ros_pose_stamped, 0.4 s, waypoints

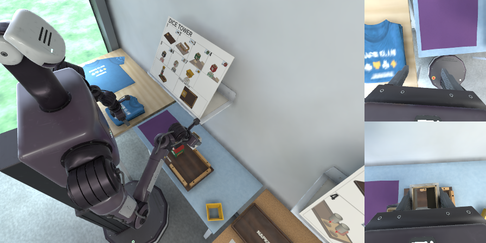R 489 -33 220, 52 11 -85, 21 -98 1, 59. L 212 336 145, 21 0 -98, 0 -100 0, 82. Base. Camera 188 -469 1089, 28 53 -80, 88 -47 -1
right_pose: {position: {x: 0.4888, y: -0.0330, z: 0.2202}, orientation: {x: -0.956, y: -0.104, z: -0.275, w: 0.027}}
right_gripper: {position: 0.0592}
left_pose: {position: {x: 0.2121, y: 0.3357, z: 0.1445}, orientation: {x: -0.994, y: 0.002, z: -0.106, w: 0.002}}
left_gripper: {position: 0.0822}
base: {forward: 0.0000, left: 0.0000, turn_left: 0.000}

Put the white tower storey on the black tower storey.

right_pose: {position: {x: 0.4377, y: 0.0339, z: 0.2353}, orientation: {x: -0.960, y: -0.089, z: -0.266, w: 0.022}}
right_gripper: {position: 0.0462}
left_pose: {position: {x: 0.2126, y: 0.3355, z: 0.1445}, orientation: {x: -0.994, y: 0.002, z: -0.106, w: 0.003}}
base: {forward: 0.0001, left: -0.0001, turn_left: 0.000}
